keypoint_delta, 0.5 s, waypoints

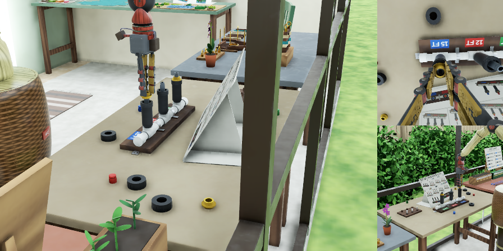R -141 443 1379, 0 100 0, 35 0 94, 23. Base. Camera 633, 0 38 92, 100 1 0

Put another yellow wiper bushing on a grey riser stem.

R500512500503500509497500491 B500500500
